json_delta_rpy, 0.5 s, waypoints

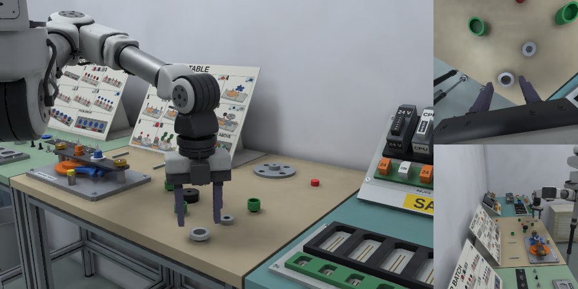R 503 -117 42, 0 0 -100, 75 -66 0, 54. Base. Camera -25 -594 368, 75 61 -26, 63 -78 -2

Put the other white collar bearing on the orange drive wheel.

{"arm": {"position": {"x": -1.2, "y": -1.2, "z": -23.0}, "rotation": {"roll": -0.2, "pitch": 0.0, "yaw": 9.7}}, "base": {"forward": -0.1, "left": 0.0, "turn_left": 0.0}}
